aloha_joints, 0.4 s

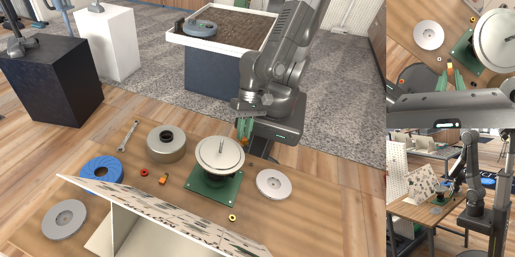R joints 12 17 129 36 18 -89, 333 -69 105, 36 11 -93, 67 -73 17, 17. Torso joints 453. Base. Camera 870 -35 614, -67 -26 -69, -40 92 4
[0.207, 0.296, 2.243, 0.624, 0.321, -1.548, 0.15, 0.453, 0.000, 0.000, 0.000]

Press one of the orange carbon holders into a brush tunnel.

[-0.035, 0.214, 2.351, 0.089, 0.204, -0.542, 0.00, 0.453, 0.000, 0.000, 0.000]
